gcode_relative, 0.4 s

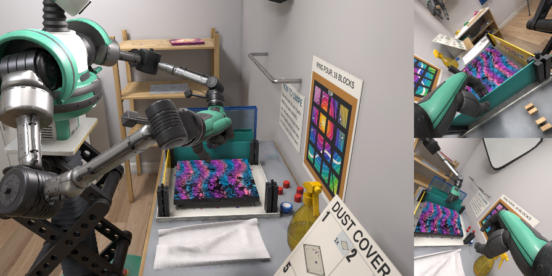R 448 -348 299, 24 41 -88, 44 76 47, 17, tips 15 24 124, 16 69 126, 7 44 74, -10 40 66, -21 39 60. L 472 121 106, 0 -6 -100, 6 100 -6, 14, tips 15 -32 124, 24 -61 125, 6 -61 126, -10 -39 63, -22 -40 57. Base. Camera 414 -1032 613, 3 92 -39, 100 -4 -2

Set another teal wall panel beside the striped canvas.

T1 G91 G1 X0.0 Y0.0 Z0.0 A0.0 B0.0 C0.0 S16.8
T2 G91 G1 X0.1 Y0.5 Z8.7 A0.0 B0.0 C0.0 S13.7
T2 M100 (ring) 0.1 -0.9 0.6
T2 M100 (little) 0.6 0.6 0.9
